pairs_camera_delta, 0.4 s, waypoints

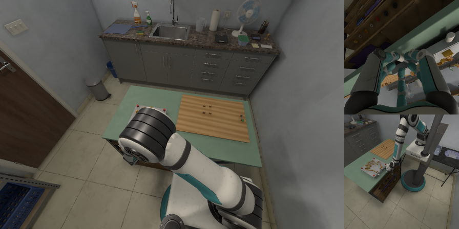R -171 206 875, 10 -1 99, 12 -99 -2, 32, tips 0 -24 146, 22 -7 146, 14 19 146, -15 20 146, -23 -8 147. Base. Head 12 54. Camera 1699, 0 -58 -81

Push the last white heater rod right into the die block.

position x=+3 y=-14 z=+7 rotation rx=+6.3 ry=+1.0 rz=+1.0 grip=-1 thumb thumb_x=+0 thumb_y=+1 thumb_z=-1 index index_x=+0 index_y=+0 index_z=+0 middle middle_x=+0 middle_y=+0 middle_z=+0 ring ring_x=+1 ring_y=-1 ring_z=+0 little little_x=+0 little_y=+0 little_z=+0
